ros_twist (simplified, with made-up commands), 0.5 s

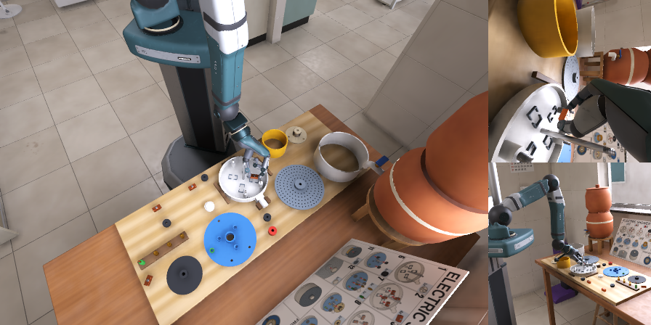R 364 382 60, 65 5 -76, -7 100 0, 11, tips 15 28 124, 15 63 125, 7 45 63. Base. Camera 732 419 748, -51 -10 -86, -23 97 2

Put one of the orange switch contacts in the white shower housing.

twist: {linear: {x: 0.001, y: 0.002, z: -0.035}, angular: {x: 0.00, y: 0.00, z: 0.00}}
gripper: {position: 0.000}
thumb: {thumb_x: 0.000, thumb_y: 0.000, thumb_z: 0.000}
index: {index_x: 0.000, index_y: 0.000, index_z: 0.000}
middle: {middle_x: 0.000, middle_y: 0.000, middle_z: 0.000}
cmd_vel: {linear: {x: 0.000, y: 0.000}, angular: {z: 0.000}}
